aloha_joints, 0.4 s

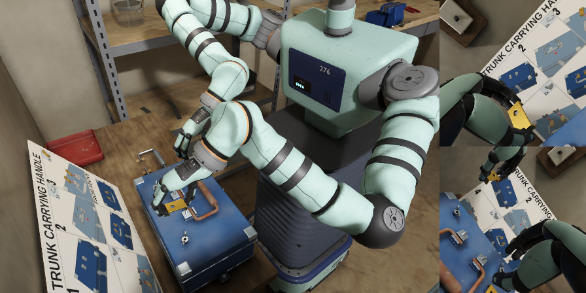R joints 117 45 -95 121 81 -92 132, 497 -20 230, 17 -2 -98, 98 8 17, 29, tips 13 19 105, 18 60 105, 3 60 105. L joints 70 39 -34 103 70 -110 87, 609 105 247, 17 -4 -99, -98 7 -17, 35, tips 13 -15 105, 20 -62 105, 6 -62 105. Torso joints 193. Base. Camera 729 442 690, -42 -63 -65, -82 57 -2
[1.215, 0.674, -0.601, 1.804, 1.214, -1.924, 1.517, 0.43, 0.013, -0.015, 0.105, 0.020, -0.062, 0.105, 0.006, -0.062, 0.105, 2.042, 0.792, -1.660, 2.107, 1.420, -1.602, 2.307, 0.36, 0.013, 0.019, 0.105, 0.018, 0.060, 0.105, 0.003, 0.060, 0.105, 0.193, 0.000, 0.000, 0.000]

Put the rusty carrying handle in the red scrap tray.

[1.217, 0.675, -0.599, 1.806, 1.217, -1.927, 1.519, 0.25, 0.013, -0.023, 0.104, 0.020, -0.058, 0.104, 0.005, -0.058, 0.104, 2.007, 0.577, -1.728, 1.975, 1.451, -1.643, 2.532, 0.36, 0.013, 0.018, 0.105, 0.018, 0.060, 0.105, 0.003, 0.060, 0.105, 0.192, 0.000, 0.000, 0.000]
